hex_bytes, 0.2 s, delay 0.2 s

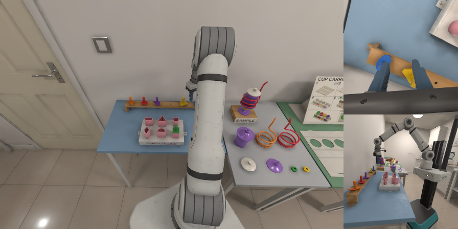R 138 603 689, 0 100 0, -87 0 -49, 38. Base. Head -25 48. Camera 768, 0 74 68, 100 0 0

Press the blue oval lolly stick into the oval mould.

7A5757895800800800A70800800800800800
